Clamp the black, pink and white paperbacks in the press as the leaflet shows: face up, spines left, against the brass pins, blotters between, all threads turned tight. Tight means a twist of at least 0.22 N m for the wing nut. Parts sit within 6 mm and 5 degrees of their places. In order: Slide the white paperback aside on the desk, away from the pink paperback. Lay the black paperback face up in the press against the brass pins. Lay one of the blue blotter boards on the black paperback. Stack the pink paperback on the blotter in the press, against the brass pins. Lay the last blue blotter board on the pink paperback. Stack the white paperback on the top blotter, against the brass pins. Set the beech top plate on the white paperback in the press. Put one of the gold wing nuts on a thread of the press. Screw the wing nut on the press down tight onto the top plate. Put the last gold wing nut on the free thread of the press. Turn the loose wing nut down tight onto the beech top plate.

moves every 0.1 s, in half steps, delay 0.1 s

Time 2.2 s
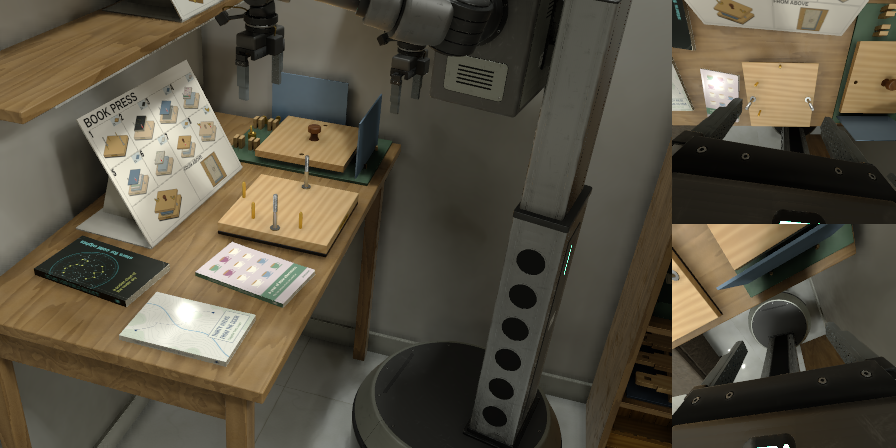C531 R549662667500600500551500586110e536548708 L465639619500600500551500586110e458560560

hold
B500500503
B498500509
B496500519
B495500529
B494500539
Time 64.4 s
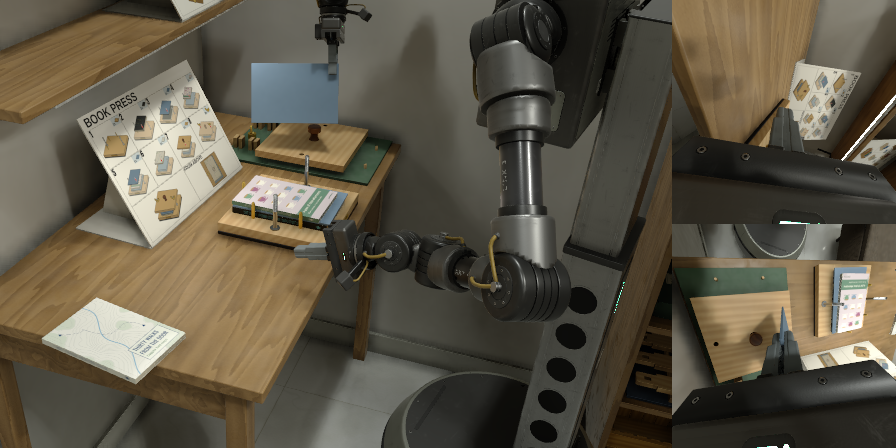C531 R505653688504588452486453413003e560574694 L482695545416535541470406519000e568651464

R496504406458498500500 L393518446488490489500
R498516399460500499500 L393518447488490489500e413474487
R499524396460500497500 L393518446488490487500
R501526394458500498500 L394516443488492487500
R500526392457500496500 L399516438490494488500
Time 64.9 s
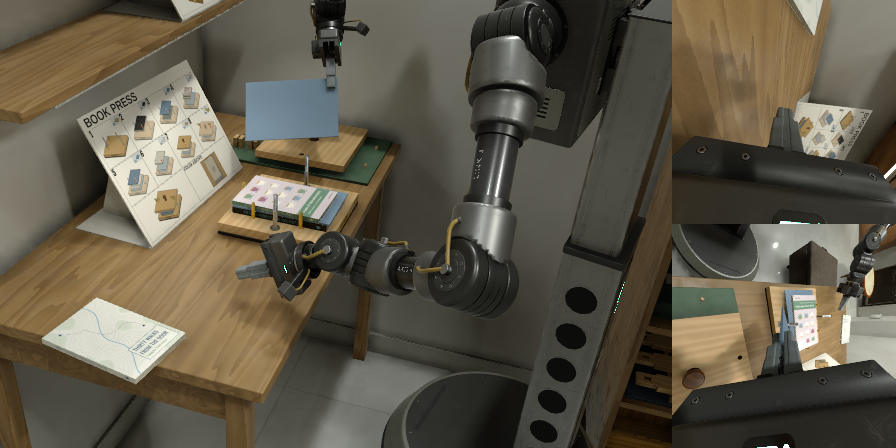C531 R504656663506566425486426434003e559585692 L455700532417547530460412525000e548645461

R500524392458500498500 L403510432493496490500
R501524394458500498500 L410506426499498488500
R501524396460502497500e494580466 L415504420502500487500e439448482
R509526402461506501500 L417502416502502487500
R520530409464510504500 L419502415502504487500
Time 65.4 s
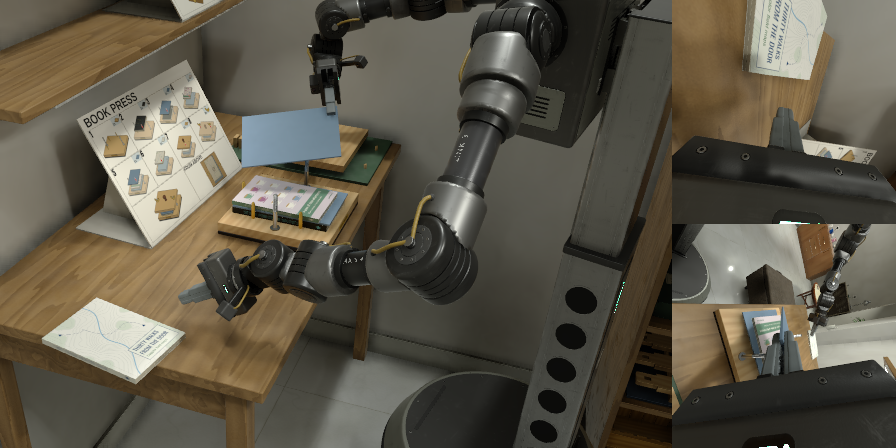C531 R504662636506536407484408463003e559605686 L432702513421555528451417526000e532635458

R534532424469516509500e582622541 L423500420505504488500
R545532433474522512500e618638549 L429498427505502488500
R550530442477530515500 L447498445504502491500
R552532443477532515500 L464498460500500494500
R554532443477532515500 L481500478
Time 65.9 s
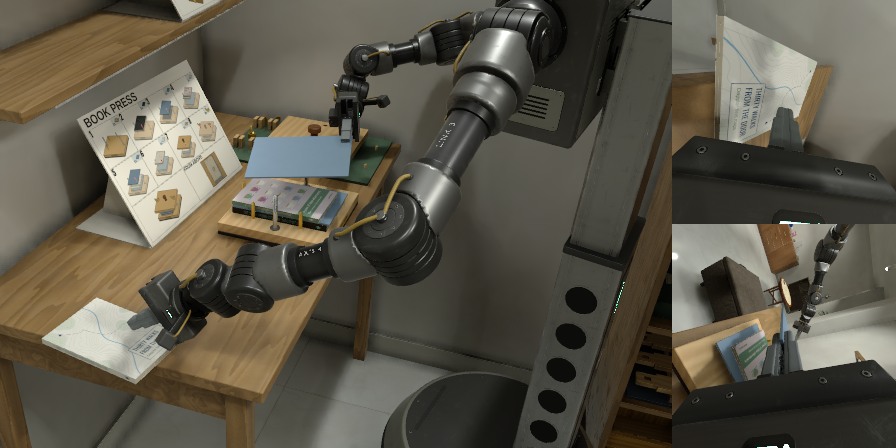C531 R515671619486514402488402487003e585637694 L417702497427560532445420524000e522630461

R552530443479528514500
R542524457482522511500
R527516471488516508500
R513508488
hold
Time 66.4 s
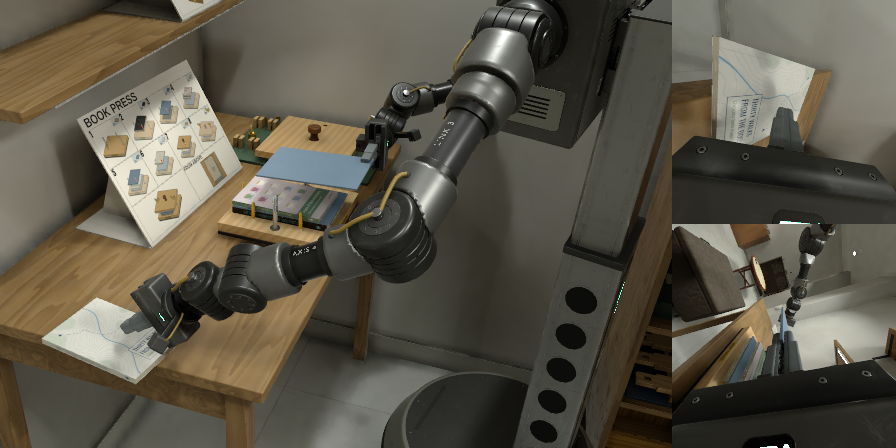C531 R523676610469501405495400501003e605654689 L416702496427561531444421524000e521630461

R500500500
R500500500499500502500
hold
hold
R500508500 L499514502500502500500
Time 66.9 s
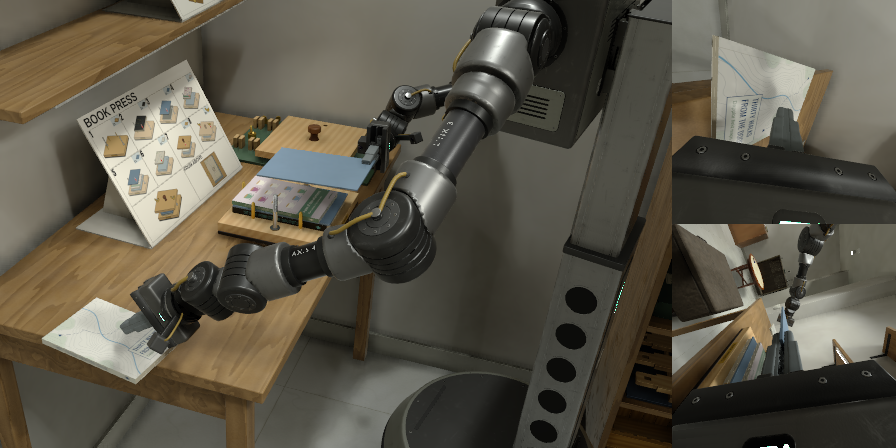C531 R523676610469500405496400502003e605654689 L416702496427561531444421524000e521630461

R498520501 L499528502
R494542502 L497536505
R490558503 L499532504
R484562503501500502500 L511520501
R478558504 L526508497
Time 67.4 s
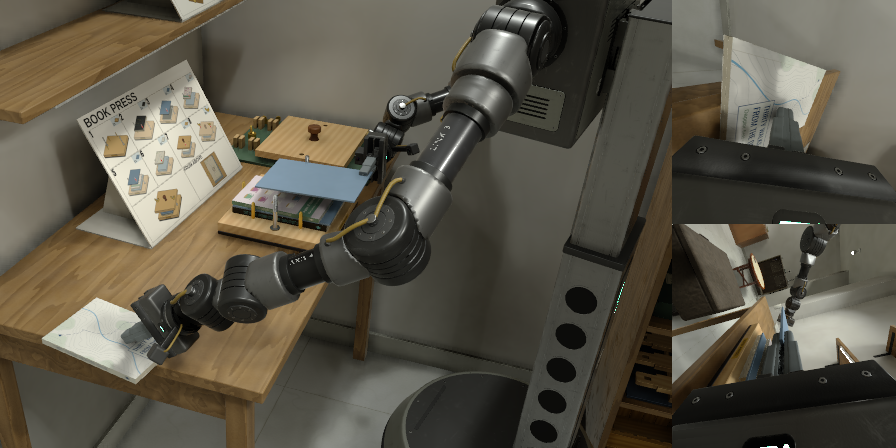C531 R522686610469499405496400502003e600654685 L416708497427560532445420525000e520634465

R476544505 L555508495499498498500e536488465
R478530502 L577508494501494498500
R484518501 L596508493501494496500
R491508498 L604508493499494496500
L606508492499494496500
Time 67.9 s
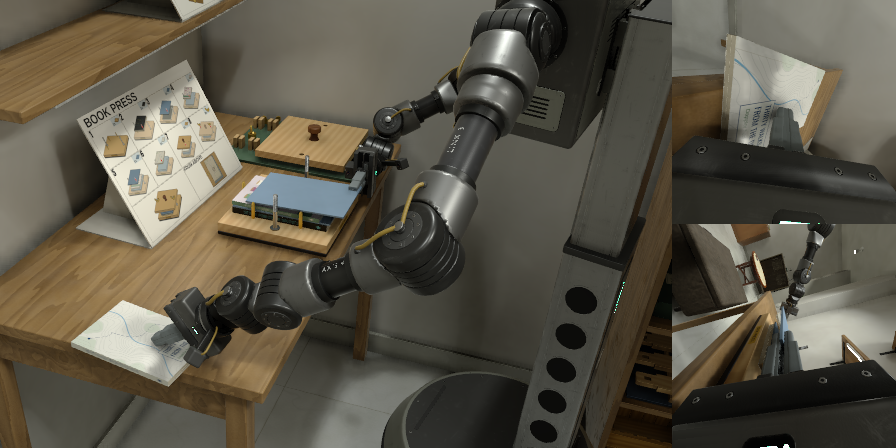C531 R517694611469500405497400501003e592652681 L433708495426560529444420522000e533630454

R498500499500500500530 L606508492499492498500e563476459
L604508491499492498500
R500500500 L605508490499494496500
L605508490499494496500
L606506492499494496500
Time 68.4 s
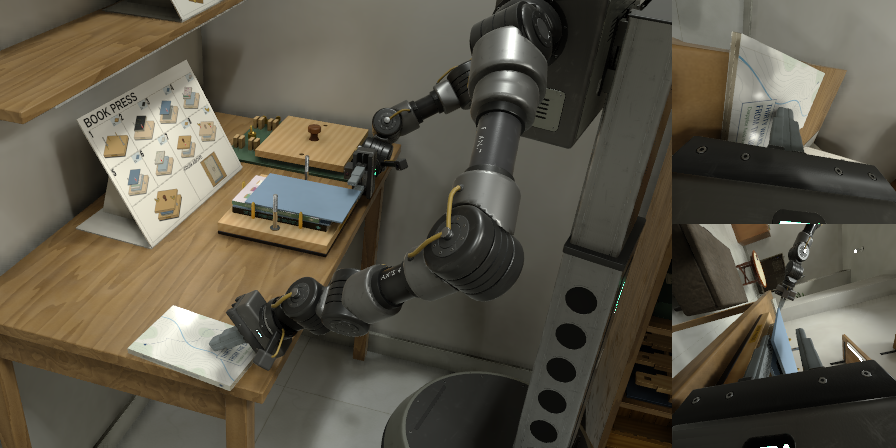C531 R517694611469500405497400501033e592652681 L458708493424560524443420519000e549625446

L600506492499492498500
R501500498 L591506492e561490487
R509500495 L571506494501496498500
R521500492 L549504496501496496500
R540500486 L525488499
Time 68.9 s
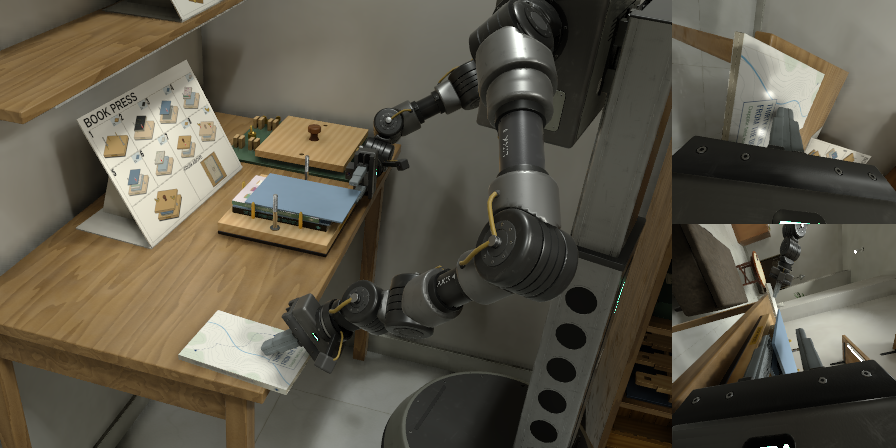C531 R518694610469500405497400501033e592652681 L477708492423560521442420516000e561623443

R554500478500502500500 L512474499499500498500
R552498471500510500500 L507474496501504504500
R536496467500520500500 L516486491505508509500
R515492465500530500500 L532498480509512516500
R499490461500538500500 L544500471513518523500
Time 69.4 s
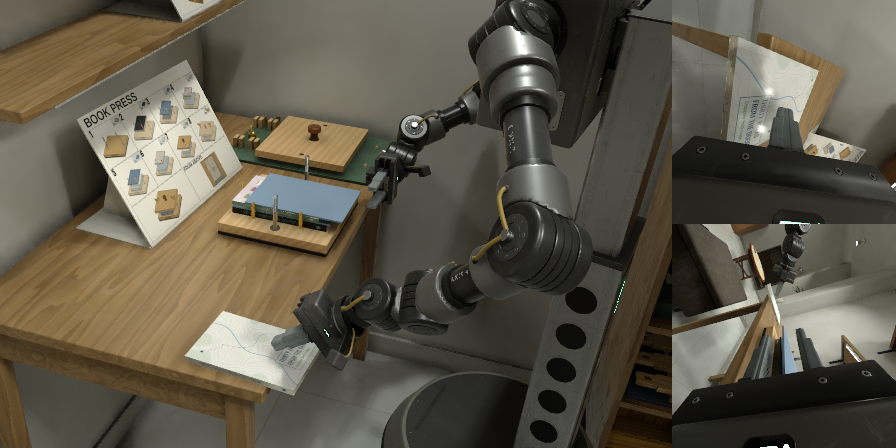C531 R528693603458500409497400501033e613662680 L481704490421556526446417516000e566620441

R491490461498542501500 L554500462517522529500
R486490467498540501500 L555498461517524530500e550512508
R477492479500530500500 L558498463517524530500e546522514
R468494490500522500500 L555500466516524533500e542536523
R456498504 L543506469518522532500
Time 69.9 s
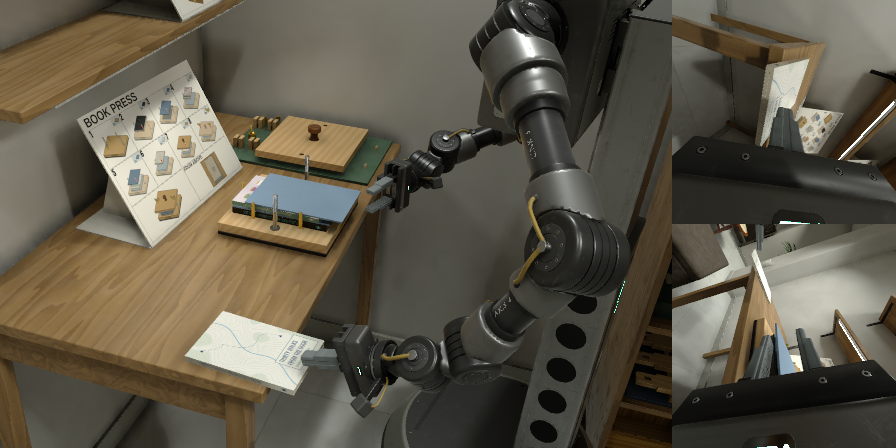C531 R524691596434500425498400502033e627669668 L495704480418530548472405512000e579623443

R449502512 L526514476517522530513
R447500517 L506526486517524530500
R452500514 L490534495515522529533
R467500509 L485532500512518521500
R483500505 L488520501508512512500
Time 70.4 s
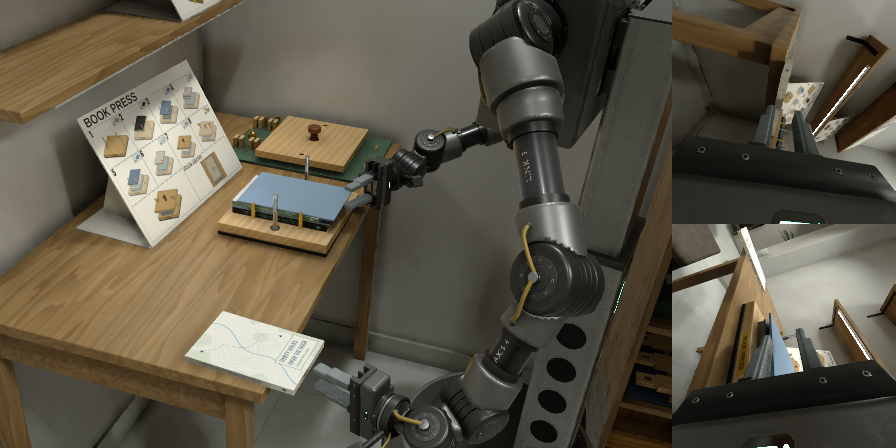C531 R512691599433500426497400503033e617668667 L497710477424503565497400501033e577646459

R495500504 L492508502
hold
L500500500501500502500
hold
hold
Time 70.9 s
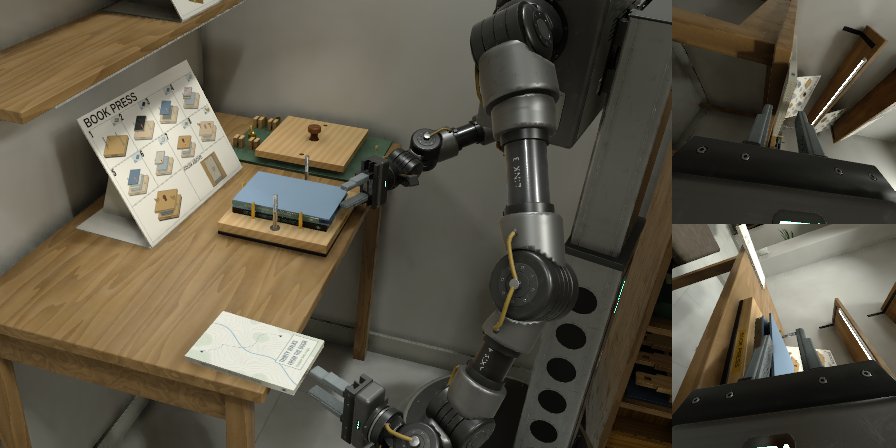C531 R512691599433500426497400503033e616668667 L497711477426500567500400500033e574650463

hold
L498498501500502500500
L494498500499506498500
L482500503498508499500
L471500508498508501500
L460500514
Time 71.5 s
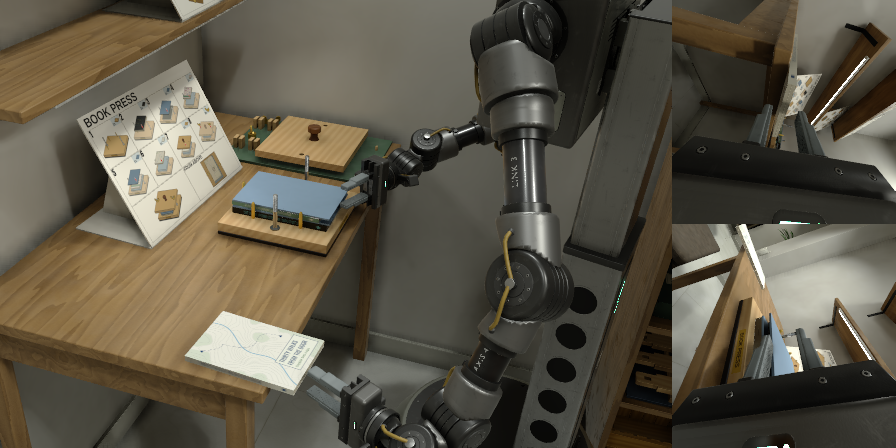C531 R512691599433500426497400503033e616668667 L494711477428500570500400500033e570649462

R500500500 L457500517
L464500512
L477500509
L488500503
hold
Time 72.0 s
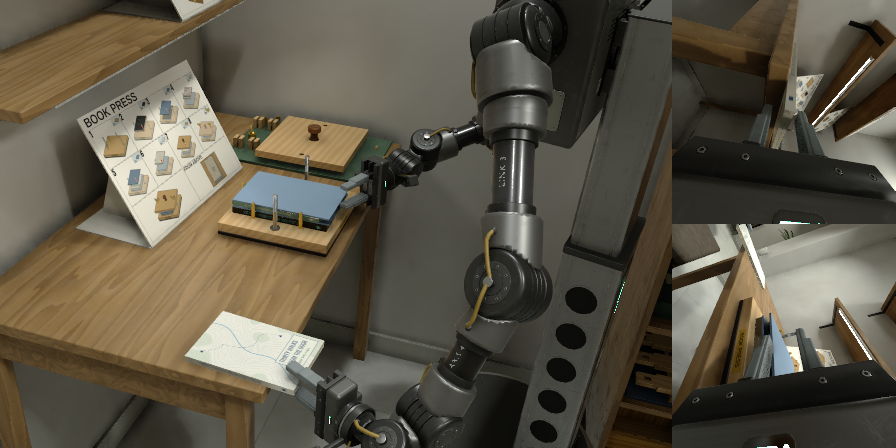C531 R512691599433500426497400503033e616668667 L486711480429500571500400500033e565650463

hold
L500500500500500500467
hold
hold
hold
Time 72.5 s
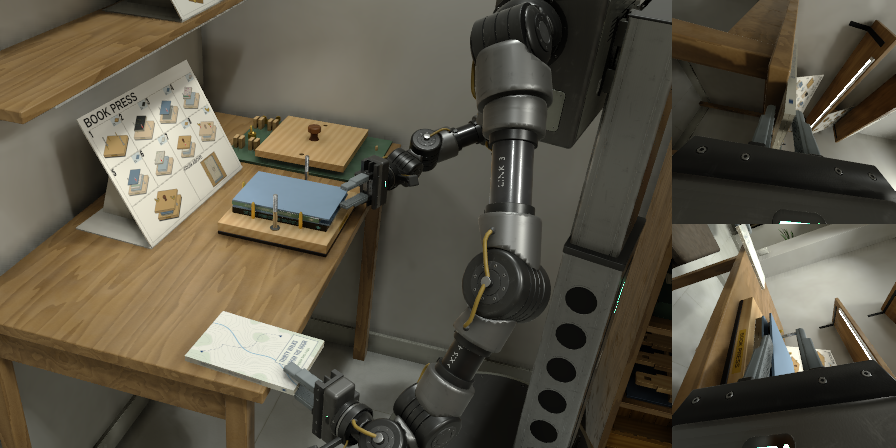C531 R512691599433500426497400503033e616668667 L486711480429500571500400500011e564650463

hold
hold
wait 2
R513496496 L501492502
R527492492 L502482506
R538486495503492503500 L506462519500500500500
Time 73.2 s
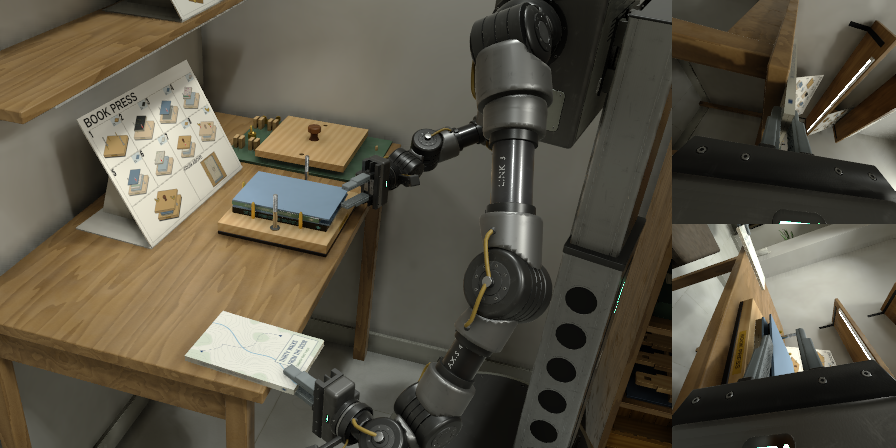C531 R514690599433500426497400503033e619668667 L486710481429501571499400501011e566649461

R538480504504484507504 L512446540
R524476518507474510500 L519432565502500499500
R507478531508466514509 L524428585e517430445
R494476537511462516500 L525426595500500500500
R493478540511462516505 L526428597500498500500
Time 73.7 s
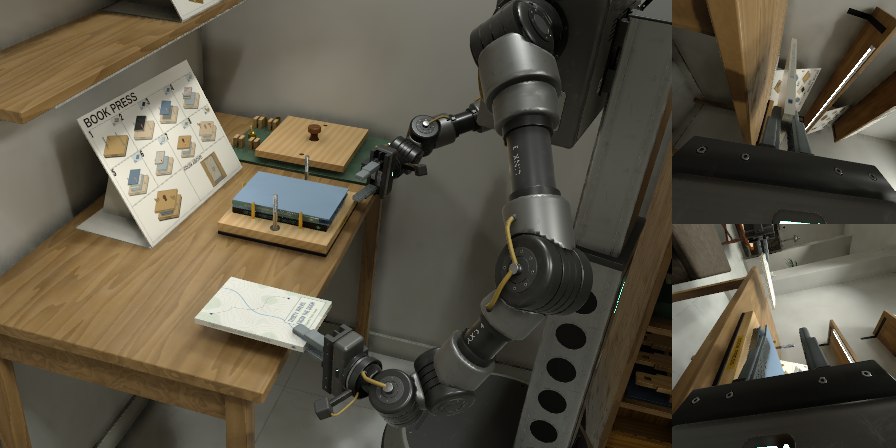C531 R519685603451499413507400497042e611661679 L490695497428502570498400501011e571633448

R495476539511462516500 L526428597
R495476539511462516505 L528432596502500501500
R495476541511460516500 L529440602502500501500
R493478541513460515505 L529454608e497504503
R494480543513462515500 L529466615500500500500e500524515
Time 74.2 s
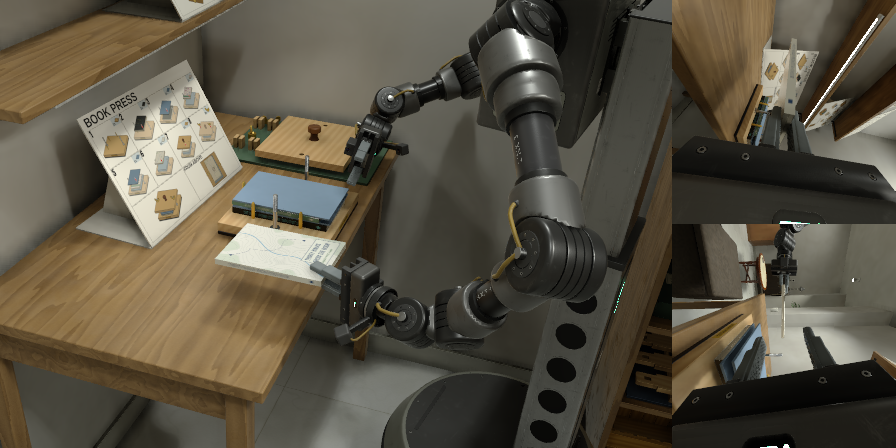C531 R517680613481503402522403493057e589644689 L497680521427503568497400501011e571626444

R495480541513462517504 L531474614e507540525
R498482542518464518500 L533478615502500499500e516554535
R500486544522468519500 L534478617e521564544
R503490545524470518500 L532478618500500500500e524568554
R504494544524470518500 L531478616e528572561
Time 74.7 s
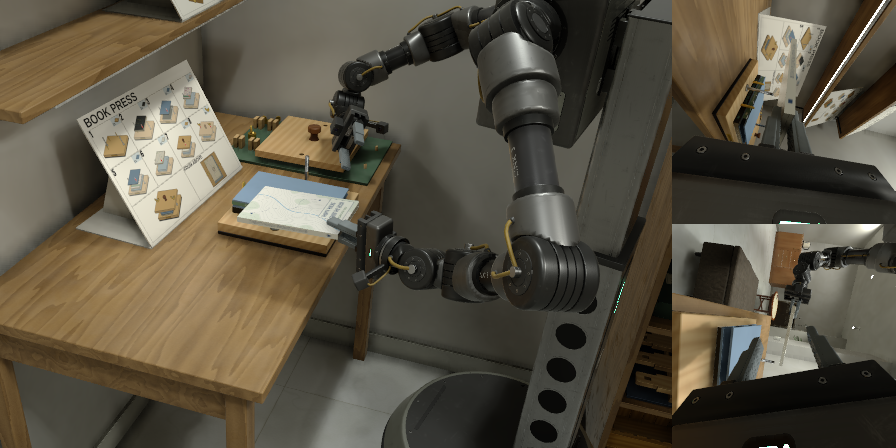C531 R517676624508518402539409487061e569622689 L504675550426505567496400502011e575639453

R503492547526470519500 L531484614500500500500e531574572
R503494545526472519500 L531492608e533574578
R503492545526472519500 L529500602e533568584
R504496544526472519500 L529506600502500499500e531564587
R503494547526472519500 L528508596e527554588
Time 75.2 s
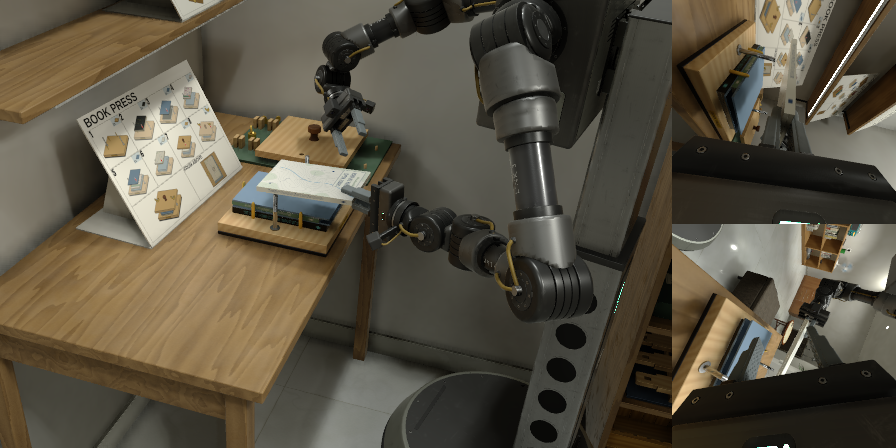C531 R517674635525541412557421479061e559604687 L511673576426505567495400502011e583656472

R503494547526472519500 L525508588e526546582
R503494547526472519500 L519508567501500502500e518532563
R504494544526472519500 L513504544
R510494543527474521500 L508502521
R514492540528476523500
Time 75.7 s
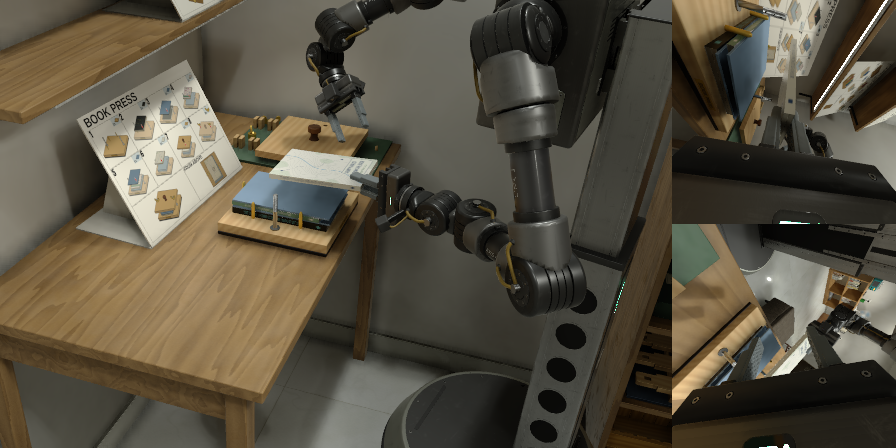C531 R518673647534564431575437479061e555589685 L515675591426505567495400502011e587663486

R517492539528478525500
R517492537526478524500 L500498500
R519492536526478524500
R517492537526478524500e518452526
R517490537528480525500e525460530
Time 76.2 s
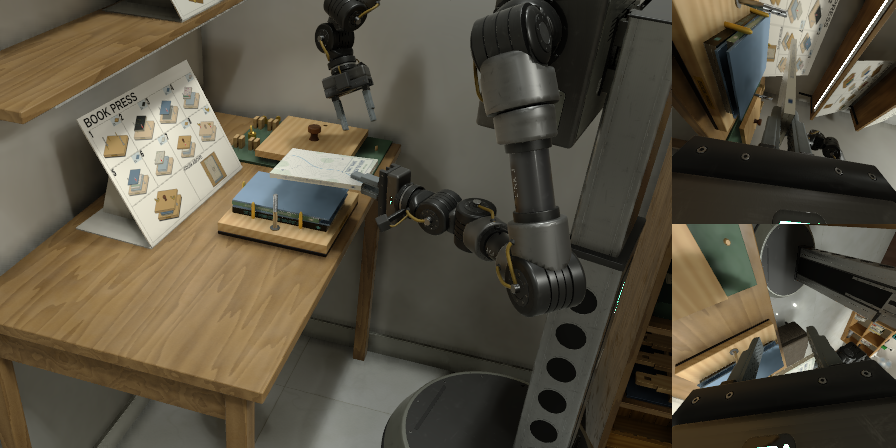C531 R523671656529584454590459482061e558574691 L515675591426505567495400502011e587663486

R517490539528478525500e525464528
R517490539528478525500e528466532
R515488537526478524500e523464522
R515490537526478524500e522464519
R513488538526478524500e525468522
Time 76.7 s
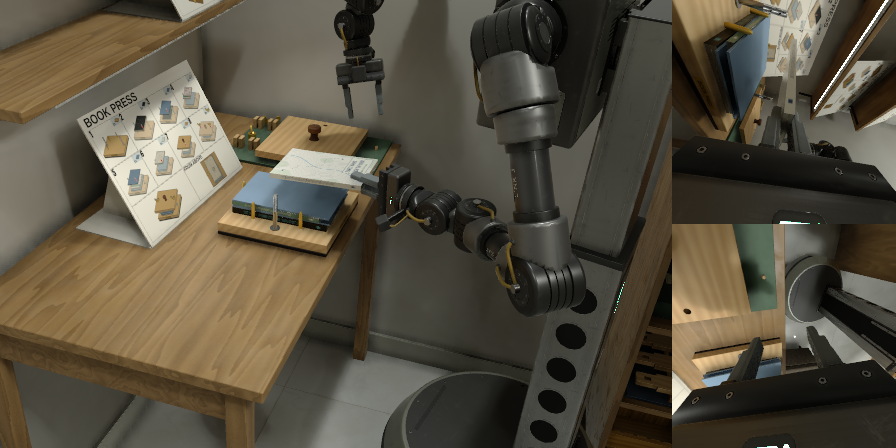C531 R526669665517596477598480492061e564568697 L515675591426505567495400502011e587663486

R515488537526480524500e529480527
R514488533525482522500e525482522
R510492526520486517500
R507494517513490511500
R502496508
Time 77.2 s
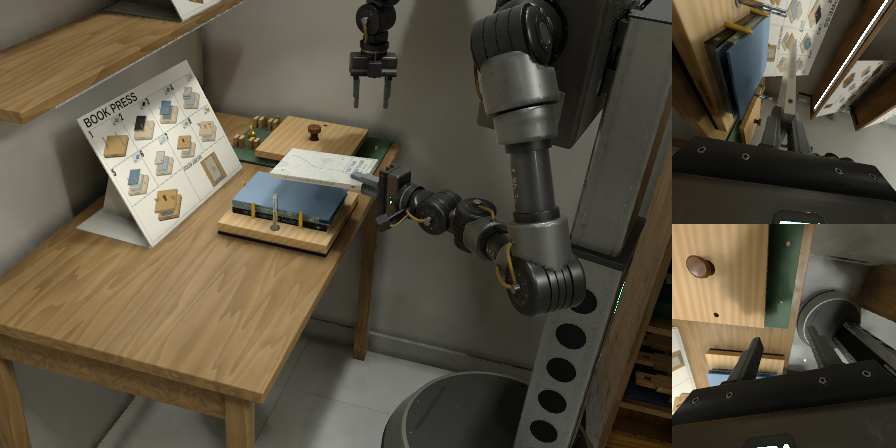C531 R529666673501600499600499506061e570561703 L515675591426505567495400502011e587664486

R501498502502498501500
R500500500
hold
hold
hold
L500508500
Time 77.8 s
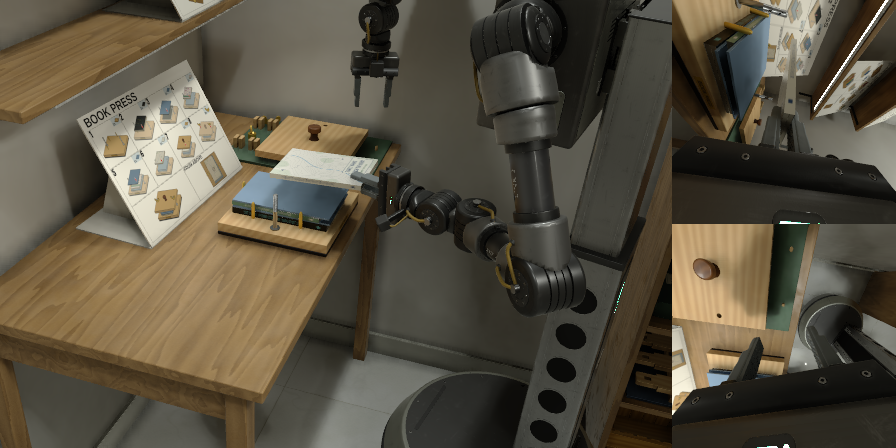C531 R529666673500600500600500506061e570561703 L515675591426505567495400502011e587664486

L498520501502498501500
L496538501
L492554500
L484560501500498500500
L475554499
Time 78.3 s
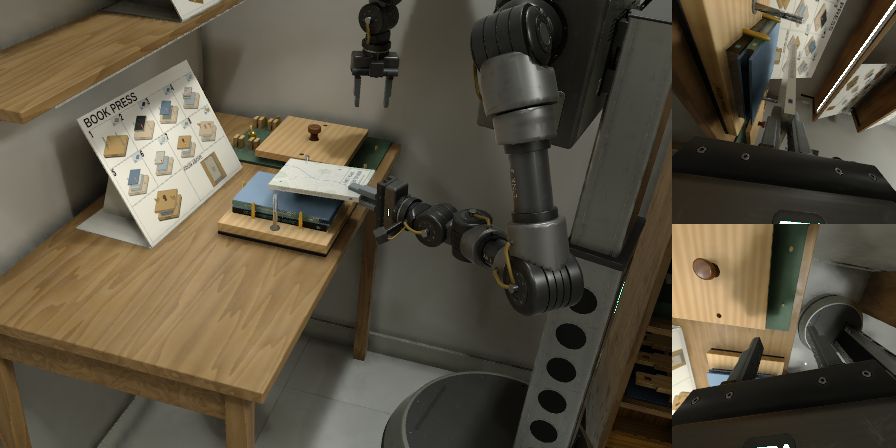C531 R529666673500600500600500506061e570561703 L514685592425504566495400501011e587665489

L473540499
L477528498
L483516499
L491508498
L498504499
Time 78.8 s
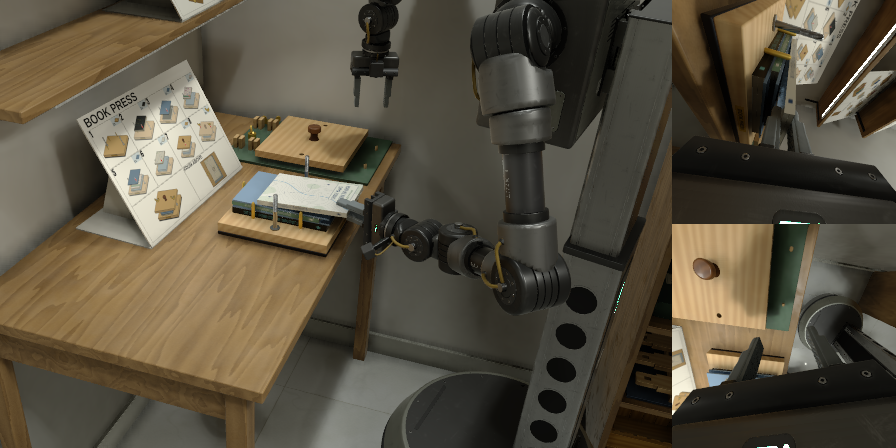C531 R529666673500600500600500506061e570561703 L509692591425504566495400501011e583667491

L500502500500500500533
hold
L500500500
hold
hold
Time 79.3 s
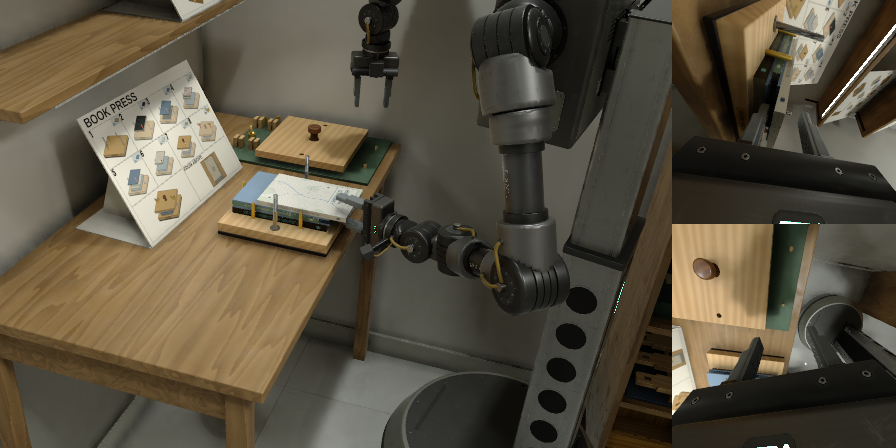C531 R529666673500600500600500506061e570561703 L509692591425504566495400501044e583667491

hold
L502500499
L510500497
L521500492
L540500486
L555498482
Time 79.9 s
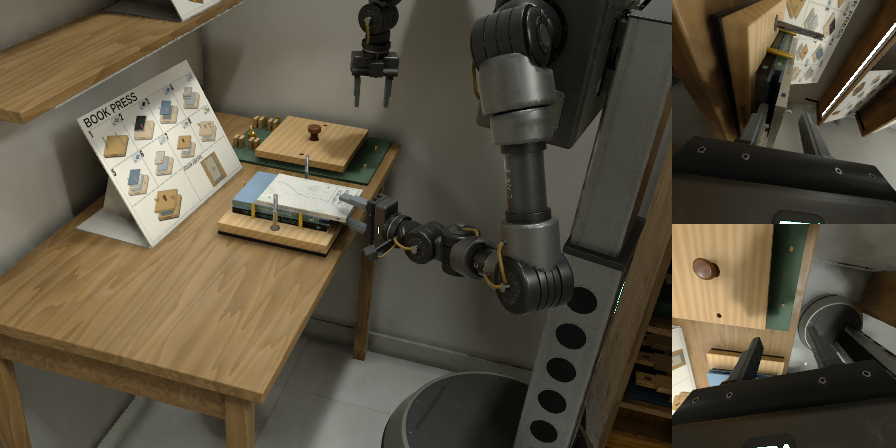C531 R529666673500600500600500506061e570561703 L512692590425504566495400501044e586665489

L562494491
L557488504
L545484527e527498515
L529478542e517506529
L504480544e503512532
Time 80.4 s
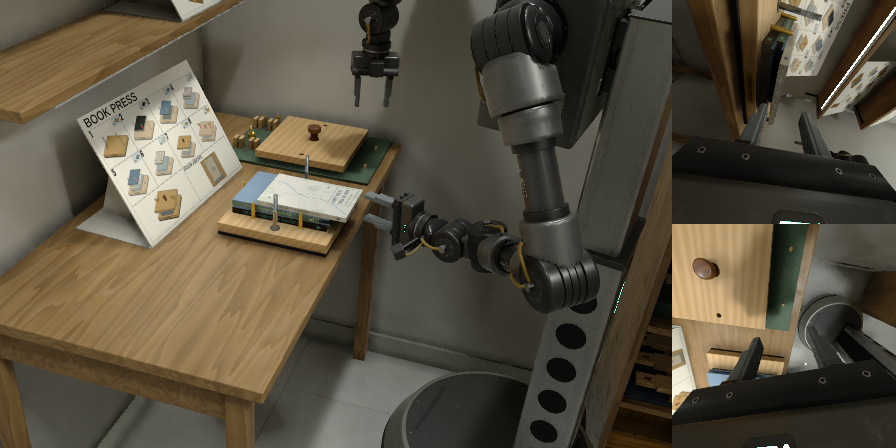C531 R529666673500600500600500506061e570561703 L525689593425504565495400501044e594664490

L485486535e492514529
L464492527e476516526
L450498521e464518521
L438500518e456518521
L435500519e454518522
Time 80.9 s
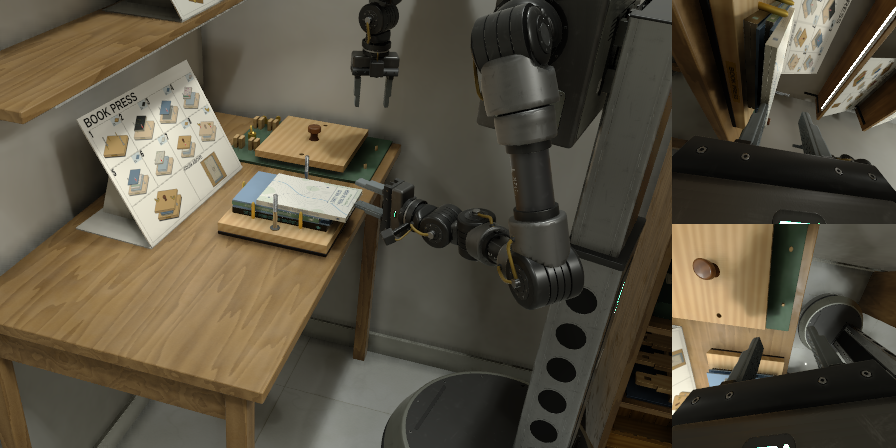C531 R529666673500600500600500506061e570561702 L516687600425504566495400501044e588668497

L440500517e458514520
L454500513e465512516
L471500508e478506510
L485498504e487504506
hold
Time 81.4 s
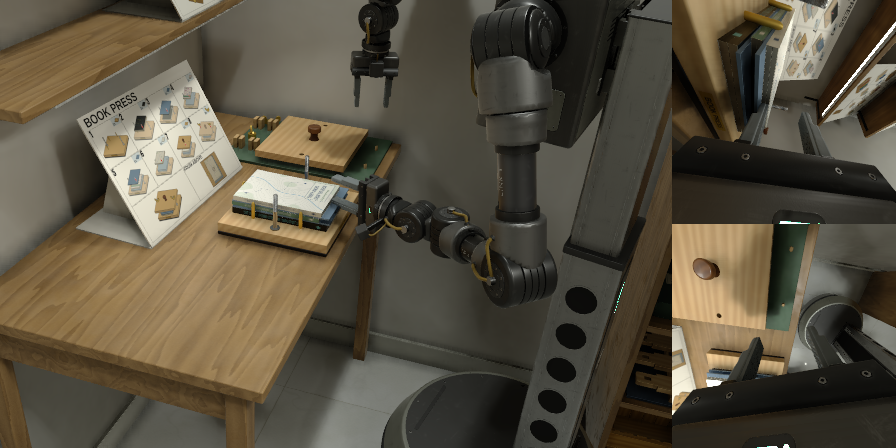C531 R529666673500600500600500506061e570561702 L506687603425504566495400501044e581670500

L498500501
hold
hold
hold
L511496495
L522492490500498500496
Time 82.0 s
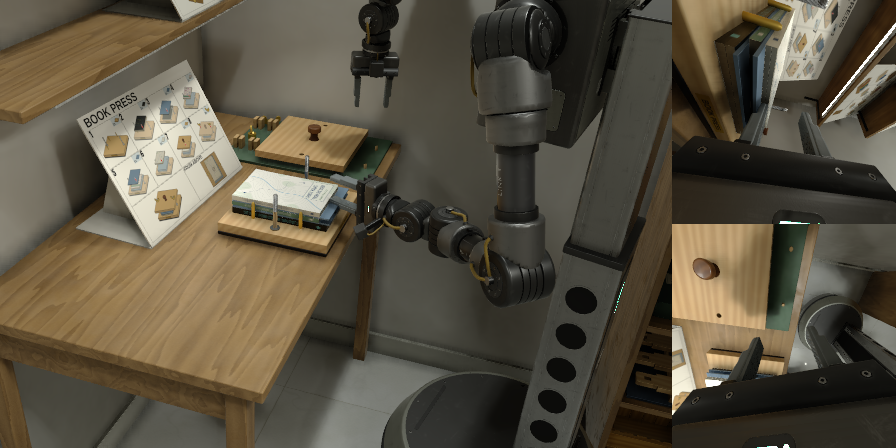C531 R529666673500600500600500506061e570561703 L506687603425504566495400501044e581670500

L530484475
L530472458500500500500
L511462438
L489454424
L468452418
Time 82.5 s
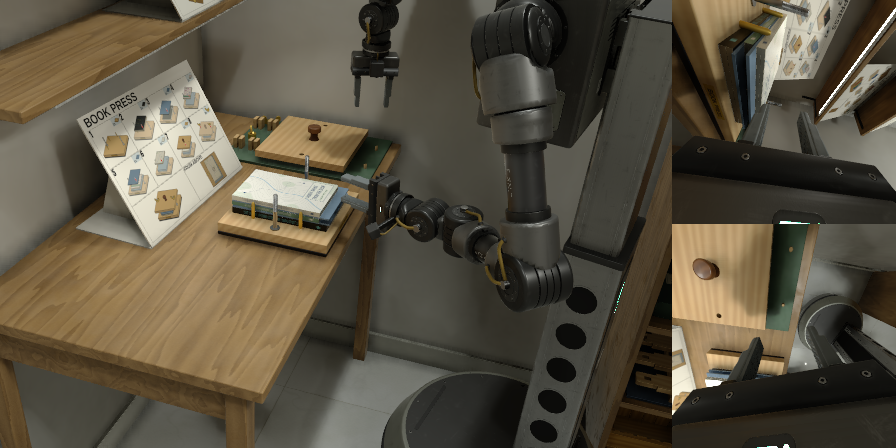C531 R529666673500600500600500506061e570561703 L510681593424505565495400502040e585665488

L459450416
L457450417e455456417
L457450417
L456452421
L461458428
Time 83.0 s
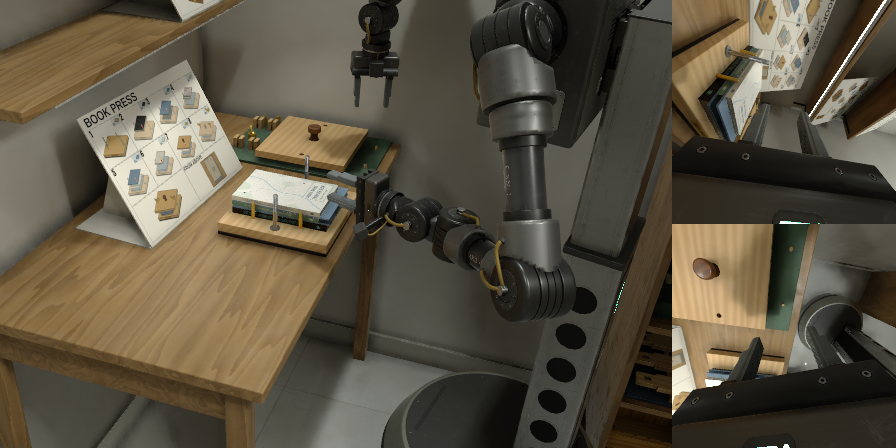C531 R529666673500600500600500506061e570561703 L501669572425505566495400502040e574653467

L472468446
L483478463
L491490484
L496496495
hold
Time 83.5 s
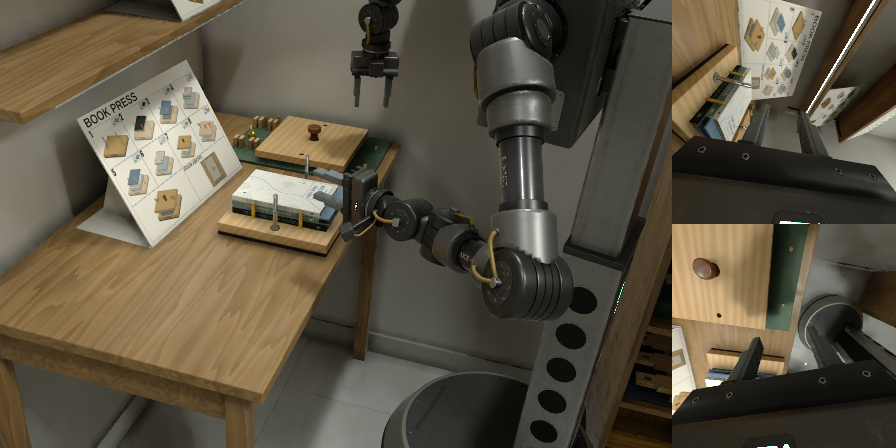C531 R529666673500600500600500506061e570561703 L495663562425505565495400501040e570647460

hold
B501500504
B505500514
B511500530
R496502499 L498502499 B516501544
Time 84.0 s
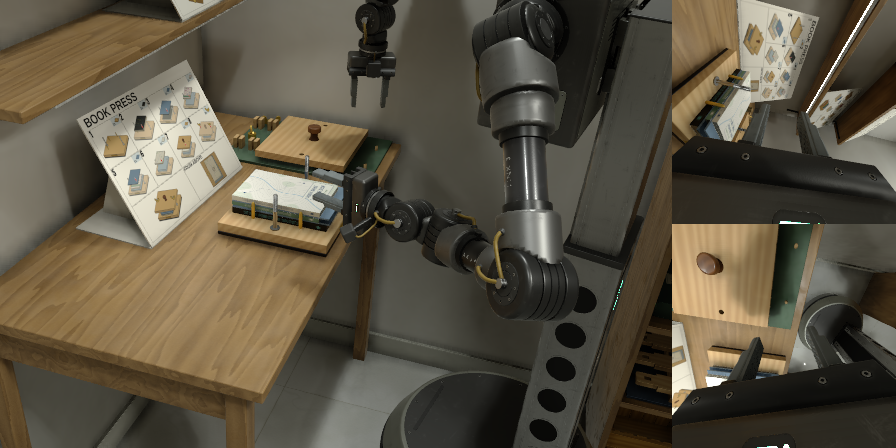C531 R524666670500600500599500511061e562561702 L495663558422504562495400501040e573647459

B520501556
R495502497 B523501563
L500500498 B526502569
B526502570
B524502566
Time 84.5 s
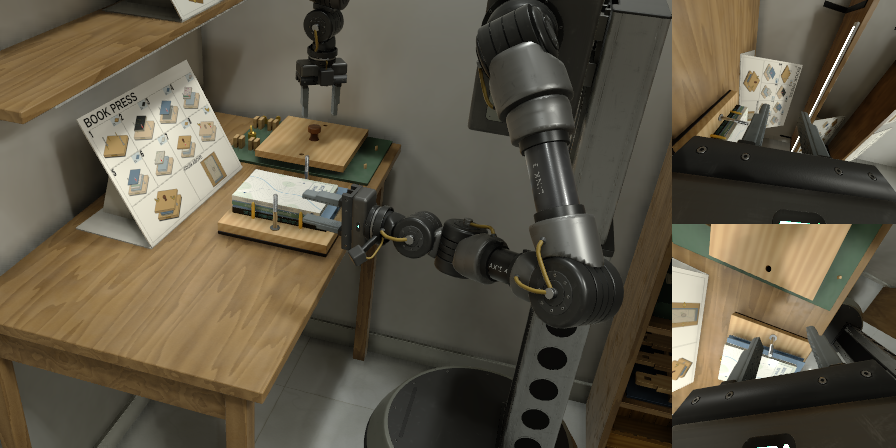C531 R491666650500600500594500535061e521561689 L490663534409505541495400500040e591646457

B522501560
B518501549
B513501538
B508500524
R504498503 B503500510
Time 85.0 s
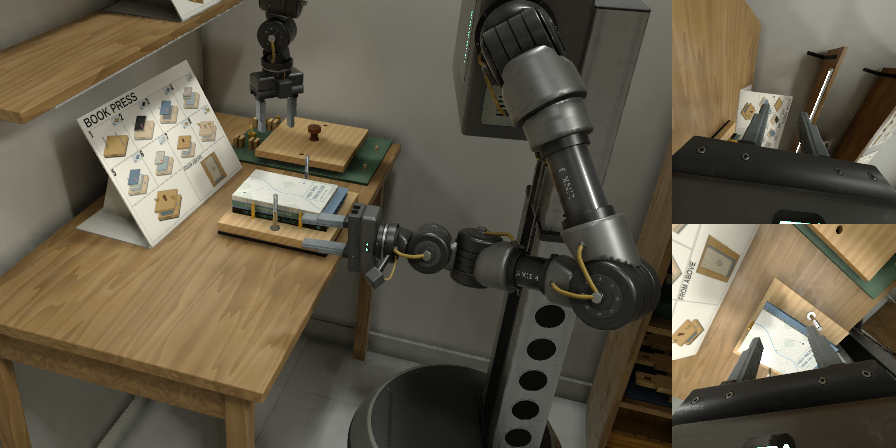C531 R471666631500600500587500550061e495561676 L490663517403505525495400499040e603646458

R503498505 L501498504
hold
hold
hold
R502504513502504500500
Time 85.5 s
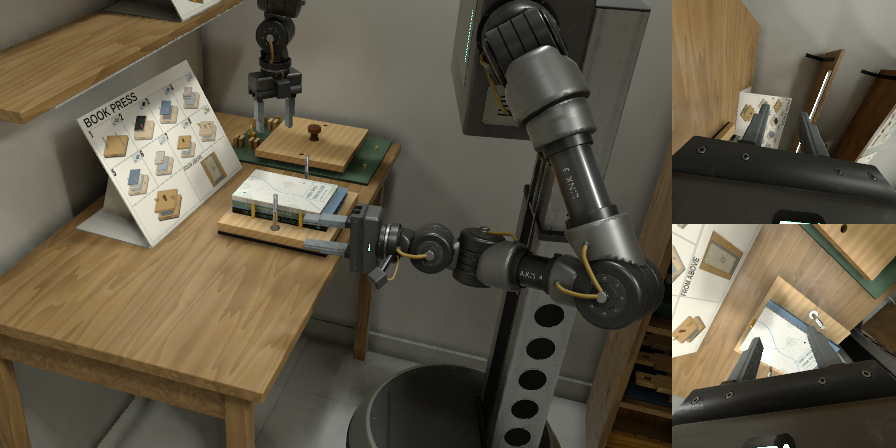C531 R472666631500600500587500550061e495561676 L491663517403505525495400499040e603647458

R508510532504510501500
R517520562506520501500
R521530585508528501500e517534560
R524536600510532500500e523546573
R527536607512534500500e530550579
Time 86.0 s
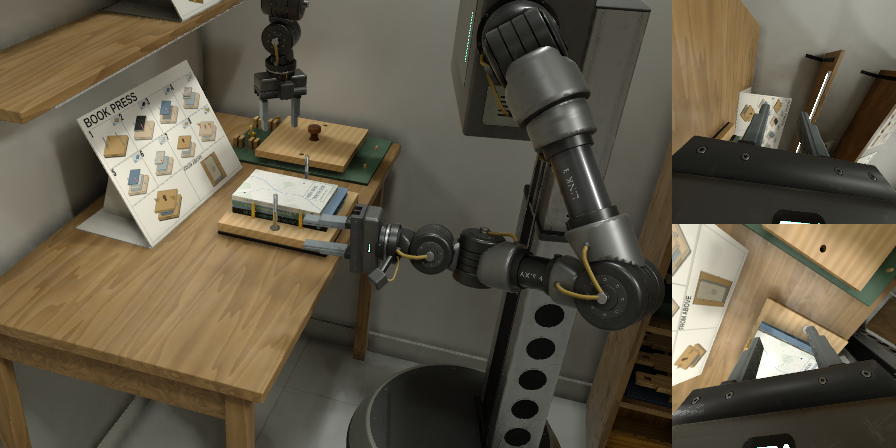C531 R475672647500600505594498534061e498566687 L491663517403505525495400499040e603647458

R533536610512536500500e535544576
R535534608512538502500
R537534608512538502500
R537534606512538500500e543536565
R540534605514538501500e545540563
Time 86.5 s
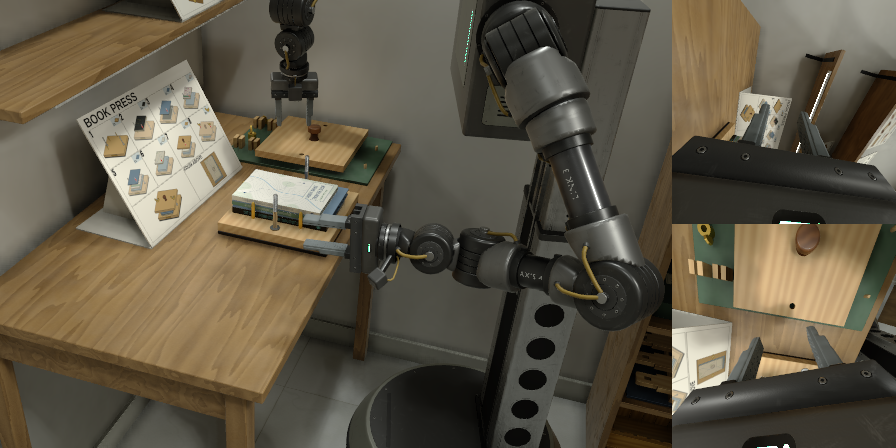C531 R484680674503599515600497502061e508576705 L491663517403505525495400499040e603647458

R542534605516538501500e541534552
R542534603516536501500e539522544
R540528593514534501500
R532520571510526502500
R520514546508516501500
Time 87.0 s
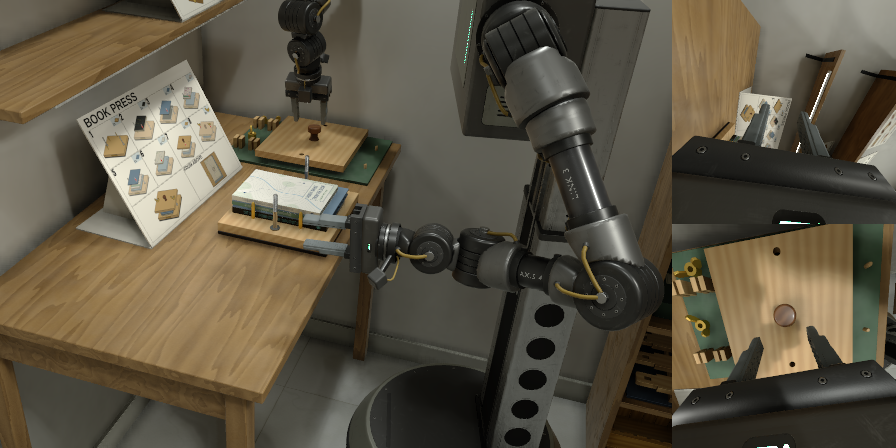C531 R494688697508597525596499473061e518582716 L491663517403505525495400499040e603647458

R510508522
R503502507
hold
hold
hold
